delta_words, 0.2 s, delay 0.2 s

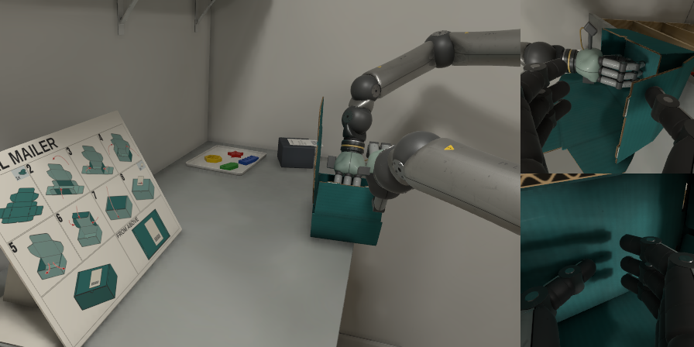R 240 449 1041, -10 92 -38, -21 -39 -90, 24, tips 0 -21 143, 23 21 147, 0 21 146, -23 21 147. L 266 299 871, 15 39 91, -6 92 -38, 77, tips 0 49 145, 23 -47 147, 0 -46 146, -23 -46 146. Base. Camera 1325, 2 33 94, 100 -7 0

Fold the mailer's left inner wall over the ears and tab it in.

R right 2 down 14 near 2 tipnear 1 open 18t500482505i500500500m500500500r500500500 L right 15 down 3 away 76 tipnear 2 cw 1 close 1t500498500i500500500m500500500r500500500 B500500500
